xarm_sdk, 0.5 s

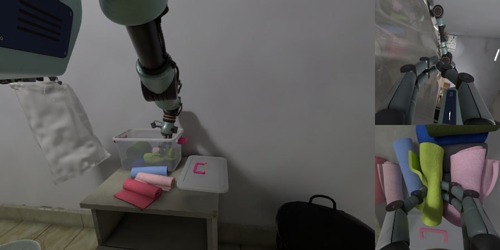R 605 -185 69, -13 24 -96, 97 -17 -18, 20, tips 0 -26 145, 12 11 147, -12 12 147. L 480 153 402, -2 -97 -25, -1 -25 97, 0, tips 0 5 147, 12 -6 148, -12 -6 148. Base. Camera -198 -315 388, 97 1 -23, 0 -100 -6
right.set_servo_cartesian([604.8, -185.3, 69.2, -169.5, -12.2, 77.5])
right.set_gripper_position(136)
right.move_thumb(0.0, -25.8, 145.0)
right.move_index(11.5, 10.9, 146.6)
right.move_middle(-11.5, 12.0, 146.6)
left.set_servo_cartesian([480.4, 153.4, 402.2, 104.7, -0.1, -1.1])
left.set_gripper_position(0)
left.move_thumb(0.0, 5.3, 146.8)
left.move_index(11.5, -6.3, 147.6)
left.move_middle(-11.5, -6.0, 147.9)
base.move(0.0, 0.0, 0.0)

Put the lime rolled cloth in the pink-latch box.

right.set_servo_cartesian([612.6, -185.9, 72.2, -170.7, -12.2, 77.7])
right.set_gripper_position(347)
right.move_thumb(0.0, -34.6, 146.0)
right.move_index(11.5, 34.4, 146.1)
right.move_middle(-11.5, 33.6, 146.6)
left.set_servo_cartesian([480.8, 153.5, 402.1, 104.7, -0.1, -1.1])
left.move_thumb(0.0, -14.8, 136.0)
left.move_index(11.5, 8.7, 140.5)
left.move_middle(-11.5, 9.9, 140.0)
base.move(-0.1, 0.0, 0.0)
